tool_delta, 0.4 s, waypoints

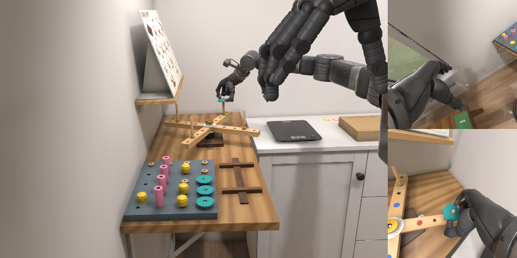R 112 390 1412, -23 97 -13, -50 0 87, 27, tips 16 18 107, 16 76 108, 6 45 63, -10 43 56, -22 42 51. L 137 83 347, 0 100 0, 100 0 -8, 96, tips 15 12 123, 21 -106 124, 4 -106 125, -13 -107 122, -28 -104 102. Base. Camera 526, -2 34 94, 100 5 0

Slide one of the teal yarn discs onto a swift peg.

R498500509501500500485t500506498i501492498m500500500r500499500l500499501 L499500500500500500500 B500500500
